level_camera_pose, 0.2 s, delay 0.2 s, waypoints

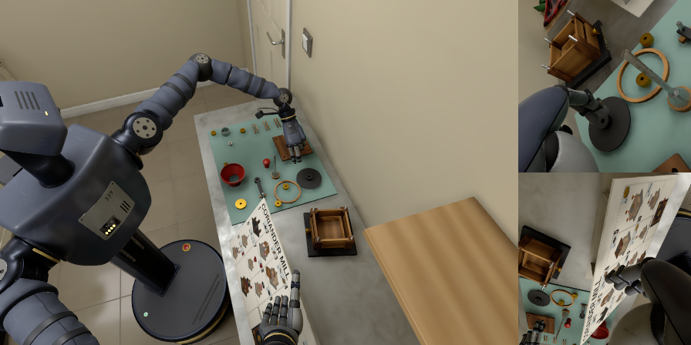R 26 645 146, 17 24 96, -10 97 -23, 96, tips 15 -12 123, 21 106 124, 4 106 125, -13 107 122, -28 104 102. L 75 915 741, 16 99 3, -20 1 98, 82, tips 15 2 125, 24 -95 125, 6 -95 125, -10 -40 66, -21 -39 59. Base. Camera 1019, -6 82 57, 100 7 0
R507661287517524596490597477096t500500500i500500500m500500500r500500500l500500500 L519729435516599503480501598082t500500500i500500500m500500500r500500500l500500500 B500500500

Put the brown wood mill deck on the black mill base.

R506661287516524596491597477096 L520732459506600502475500597082l500500501 B501500500
